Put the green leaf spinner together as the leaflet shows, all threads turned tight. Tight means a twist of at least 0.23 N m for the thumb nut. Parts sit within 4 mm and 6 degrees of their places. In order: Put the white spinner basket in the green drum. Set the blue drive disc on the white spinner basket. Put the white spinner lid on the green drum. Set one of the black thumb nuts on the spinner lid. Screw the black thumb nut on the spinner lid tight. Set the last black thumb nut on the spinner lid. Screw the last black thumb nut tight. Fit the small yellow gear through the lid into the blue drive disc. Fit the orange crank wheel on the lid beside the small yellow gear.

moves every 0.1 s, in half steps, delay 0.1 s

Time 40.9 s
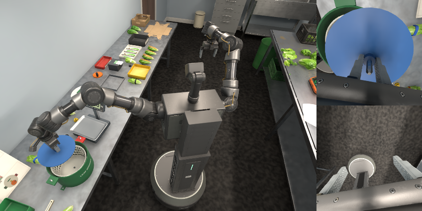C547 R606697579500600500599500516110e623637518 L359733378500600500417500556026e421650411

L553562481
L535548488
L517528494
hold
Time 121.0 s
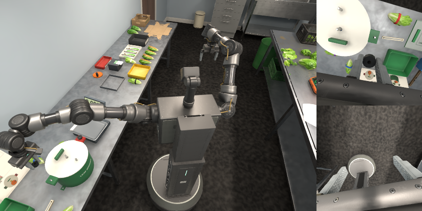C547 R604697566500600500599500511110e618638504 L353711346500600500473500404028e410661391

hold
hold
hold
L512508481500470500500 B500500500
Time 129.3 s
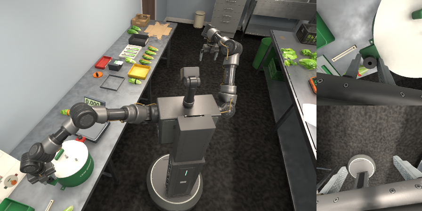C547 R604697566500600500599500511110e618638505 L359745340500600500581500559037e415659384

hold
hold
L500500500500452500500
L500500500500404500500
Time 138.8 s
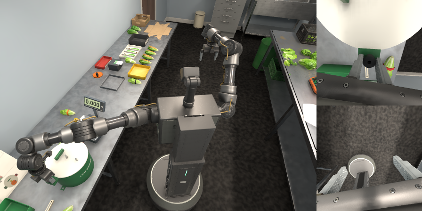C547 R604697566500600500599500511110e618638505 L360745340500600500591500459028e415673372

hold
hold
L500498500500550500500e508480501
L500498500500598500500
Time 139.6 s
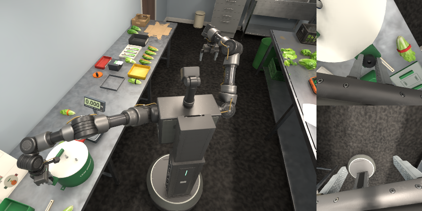C547 R604697566500600500599500511110e618637505 L360745340500600500526500403028e418668373

L500498500500618500500
L500498500500618500500
L500498500500618500500
L500498500500616500500
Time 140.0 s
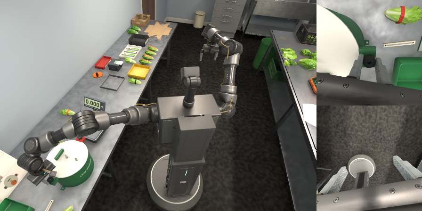C547 R604697566500600500599500511110e618637505 L360745340500600500442500418028e419663375

L500498500500618500500
L500498500500618500500
L500498500500618500500
L498498499500618500500
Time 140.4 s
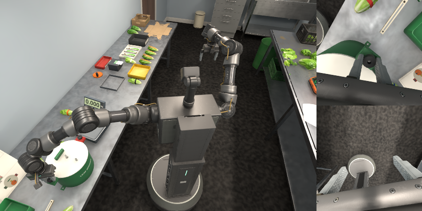C547 R604697566500600500599500511110e618637505 L360745340500600500400500491028e419660378

L498498499500618500500
L498498499499618502500e489496521
L498498499499618502500
L498498499500618500500
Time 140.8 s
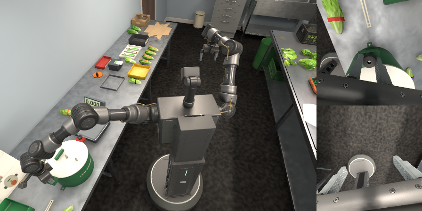C547 R604697566500600500599500511110e618638505 L360745340500600500429500571028e417658382

L498498499500618500500
L498498499499620502500
L498498499499618502500e499500502
L498498499500618500500e505496498
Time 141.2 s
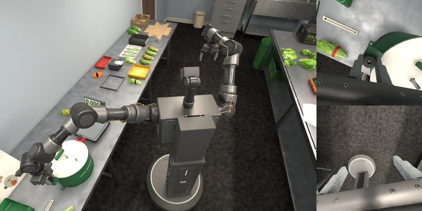C547 R604697566500600500599500511110e618638505 L360745340500600500509500600028e415659384

L498498499500618500500
L498498499500612500510e500500500
L498498499500570500500
L499498502502526501500
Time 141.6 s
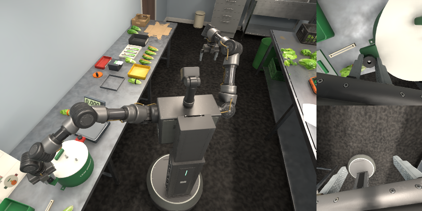C547 R604697566500600500599500511110e618638505 L360745340500600500578500562028e415659384

L500500500
hold
hold
hold
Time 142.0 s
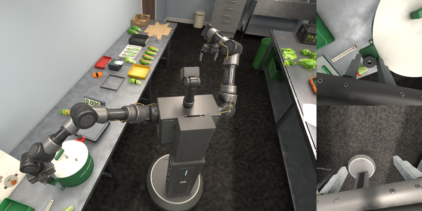C547 R604697566500600500599500511110e618638505 L359745340500600500581500559038e415659384

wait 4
L500500500
hold
hold
L500500500500452500500
L500500500500404500500
L500500500500382500500
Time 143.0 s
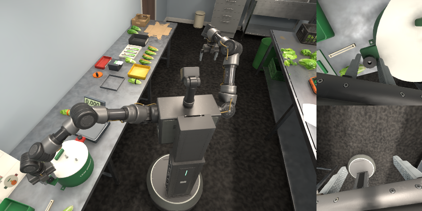C547 R604697566500600500599500511110e618638505 L359745340500600501565500576038e416659383

L500500500498382499500
L500498500498380499500
L500498500500382500500
L500500500500384500500
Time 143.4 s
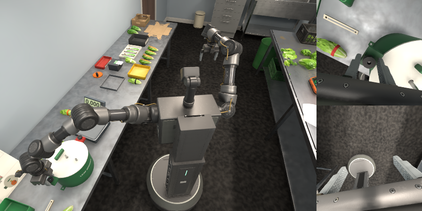C547 R604697566500600500599500511110e618638505 L359745340500600500484500599038e418659381

L501500498500382500500
L501500498500380500500
L500500500500382500500
L502498501500382500500
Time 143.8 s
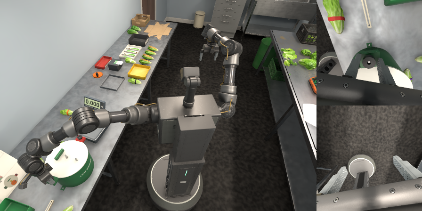C547 R604697566500600500599500511110e618638505 L359745340500600500414499551038e419660377

L502498501500382500500
L500500500501382498500
L500500500501382498500
L500500500500384500500
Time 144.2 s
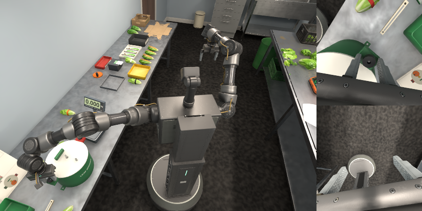C547 R604697566500600500599500511110e618638505 L359745340500600501406500467038e419664374

L500500500500382500500
L500500500501382498500e486524498
L500500500501382498500
L502500501501382498500e492516499
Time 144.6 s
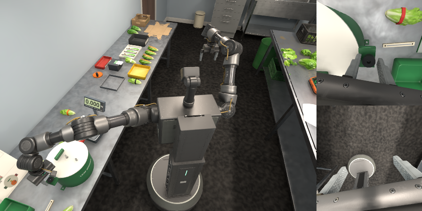C547 R604697566500600500599500511110e618638505 L359745340500600500465500406038e417669372

L502500501500384500500e496506498
L500500500500382500500e500500500
L500498500500382500500e499500502
L502498501500382500500e496506500
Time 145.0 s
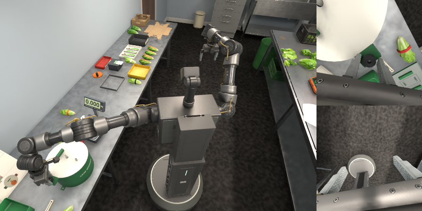C547 R604697566500600500599500511110e618638505 L359745340500600500549500413038e416671372

L500500500500390500461e496508500
L500502500500430500500
L501500498500472500500
hold
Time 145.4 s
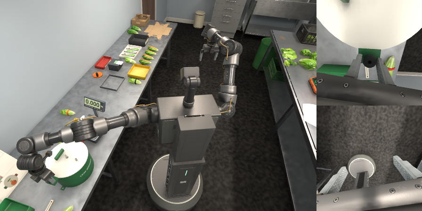C547 R604697566500600500599500511110e618638505 L359745340500600500591500459029e415673372

L500498500
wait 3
L500498500500550500500
L500498500500598500500
L500498500500616500500
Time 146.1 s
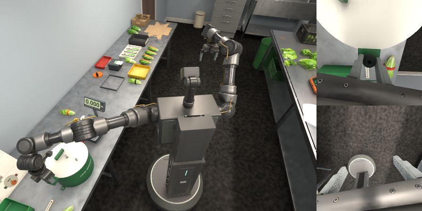C547 R604697566500600500599500511110e618638505 L359745340500600500585500447028e416672372

L500498500500620500500
L500498500500618500500
L500498500500618500500
L500498500500618500500
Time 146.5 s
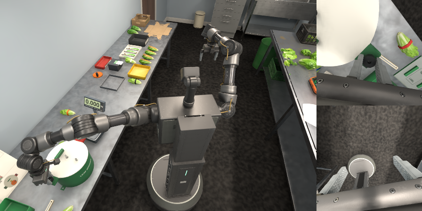C547 R604697566500600500599500511110e618638505 L359745340500600500515500401028e418666374

L500498500500618500500
L501498498500618500500e503474519
L501498498500620500500
L501498498500618500500
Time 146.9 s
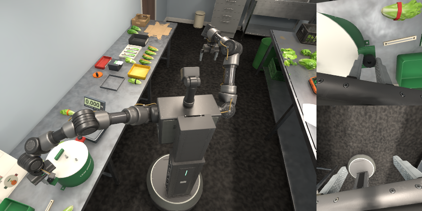C547 R604697566500600500599500511110e618638505 L359745340500600500434500425028e419661376

L499498497500618500500
L499498497500616500500
L499498497500618500500
L499498497500618500500
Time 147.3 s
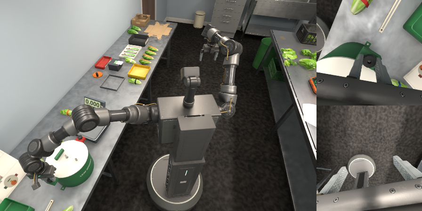C547 R604697566500600500599500511110e618638505 L360745341500600500400500502028e419659380

L499498497500618500500
L499498497500618500500
L499498497499618502500
L498498499499620502500
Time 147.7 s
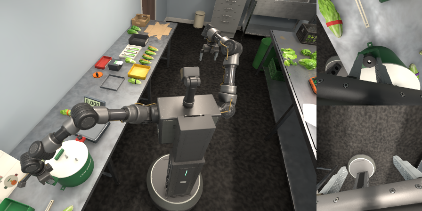C547 R604697566500600500599500511110e618638505 L360745340500600500437500578028e417658382

L498498499499620502500
L498498499499618502500e495504502
L498498499499616502500e500500496
L498498499499616502500e503496497
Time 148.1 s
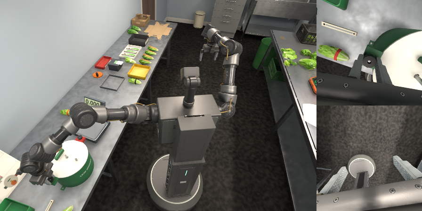C547 R604697566500600500599500511110e618638505 L360745340500600500520500598028e415659384

L498498499500612500510
L498498499500570500500
L498498499499526502500
hold
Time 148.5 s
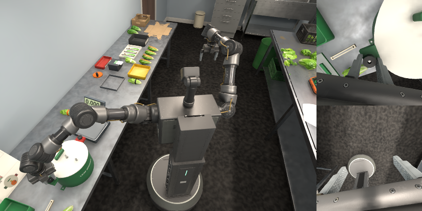C547 R604697566500600500599500511110e618638505 L359745340500600500580500560038e414660385

hold
hold
L500500500502452501500
L500500500502402501500
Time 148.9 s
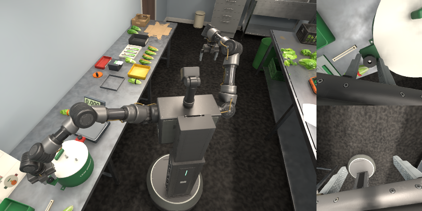C547 R604697566500600500599500511110e618638505 L359745340500600499581501559038e414660385

L502500501500382500500
L500500500500380500500
L500500500500382500500
L500500500500382500500
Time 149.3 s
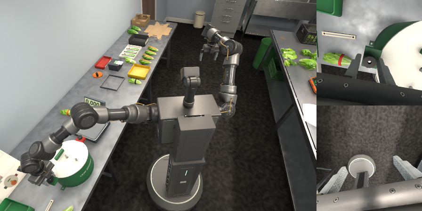C547 R604697566500600500599500511110e618638505 L359745340499600500516500599038e417658382

L500498500500380500500
L500500500500382500500
L500500500501382498500
L500500500501384498500
